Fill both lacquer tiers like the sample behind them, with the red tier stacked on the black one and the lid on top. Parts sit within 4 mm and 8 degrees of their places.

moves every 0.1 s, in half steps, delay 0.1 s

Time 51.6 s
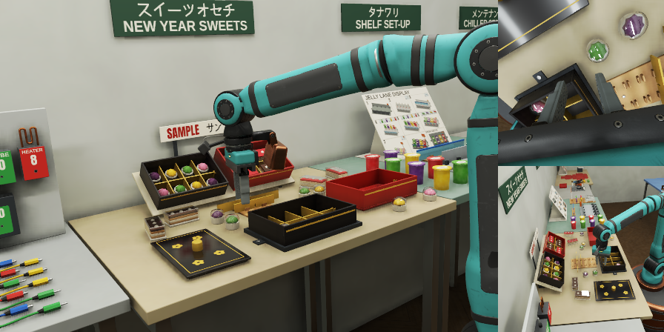C512 R485579526500600500477500597041

R413540580499530502500
R439540557500522500500
R466526531
R485514514
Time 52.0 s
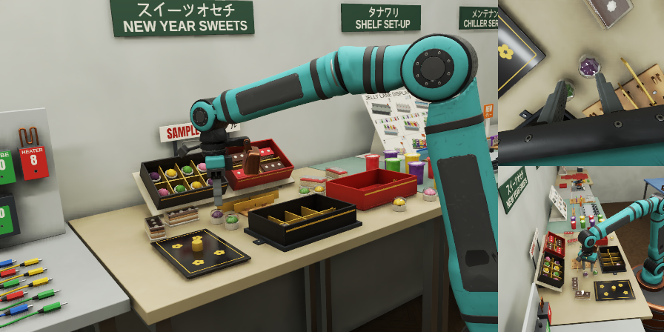C512 R472584538500600499492501600041

hold
hold
R502498499
hold
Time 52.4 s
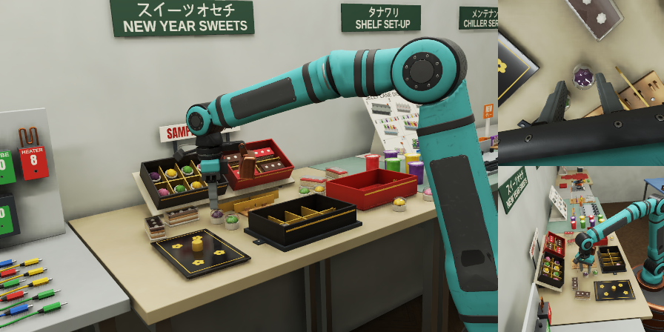C512 R470586540500600500495500600041

hold
hold
R504494499
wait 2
R508510500502500501514
R512522502
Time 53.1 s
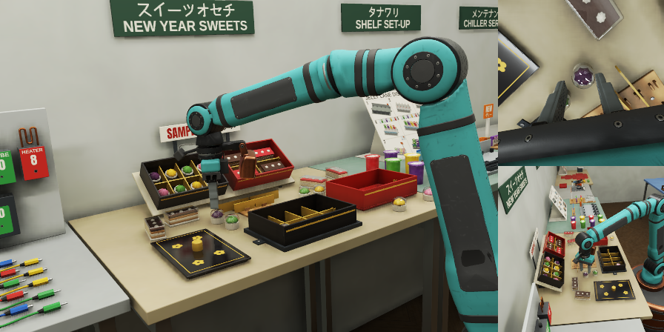C512 R471586540500600500495500600041

R514534502
R510534501
R506526500
hold
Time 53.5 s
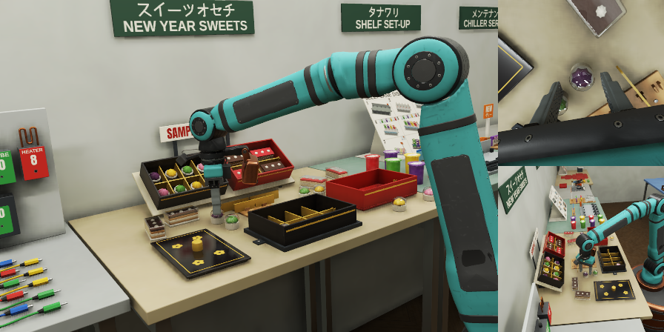C512 R472590540500600501495499600055

hold
hold
R502498499
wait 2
R502498499499500502479
hold
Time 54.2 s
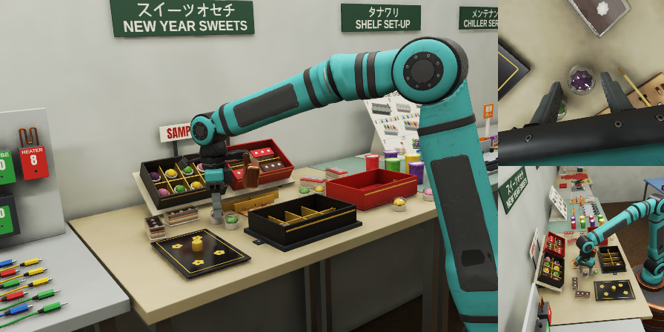C512 R472592540500600501495499600055

hold
R502496499500500500500
R502496499500500500496
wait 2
R503482497
